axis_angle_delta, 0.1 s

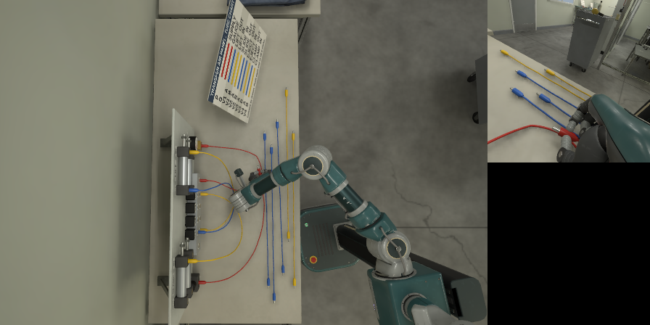R 393 -479 34, 1 -40 -92, -100 -6 1, 1, tips 20 34 107, 19 54 109, 6 45 63, -10 42 56, -21 38 54. Camera 467 -436 1320, -1 -7 -100, -98 18 0

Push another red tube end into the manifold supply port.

position: -0.4 4.7 1.3; rotation: -0.04 0.42 0.91 3.9; gripper: 0.0; thumb: 0.1 2.2 -1.5; index: 0.6 -2.3 -1.9; middle: 0.0 0.0 0.0; ring: 0.0 0.0 -0.1; little: 0.1 0.0 0.1
